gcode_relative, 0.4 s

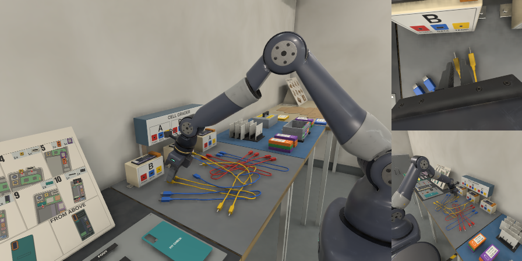R 659 142 26, 41 11 -91, 25 -97 0, 15. Base. Camera 141 654 410, 59 -76 -28, -80 -60 -4

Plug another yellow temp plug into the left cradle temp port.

G91 G1 X0.0 Y-1.2 Z-7.9
